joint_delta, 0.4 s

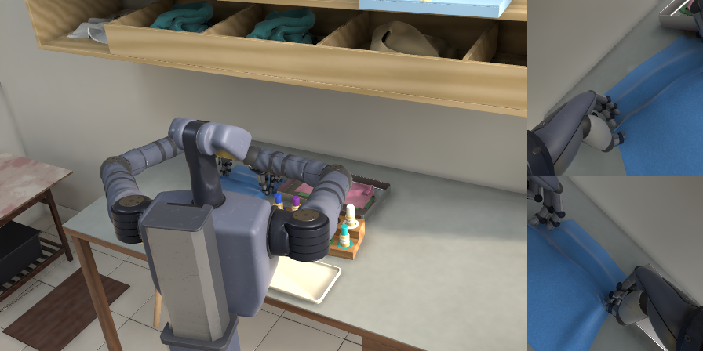R joints 81 5 -88 75 43 -82 82, 630 47 16, 2 0 -100, 99 -15 2, 0, tips 16 33 123, 23 44 123, 6 43 123, -10 43 56, -22 42 51. L joints 83 41 -89 68 83 -48 7, 702 247 15, -1 0 -100, -93 38 1, 22, tips 15 -26 124, 24 -73 125, 6 -52 125, -10 -40 66, -21 -39 60. Torso joints 573. Base. Camera -1021 -513 1128, 81 28 -52, 27 -96 -10

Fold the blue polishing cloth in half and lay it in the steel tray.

R499499499496499502499500t505537482i494486493m497487491r500500500l501500500 L495499499496501502498478t505460483i498521495m498516490r500500495l500500497 B500500500
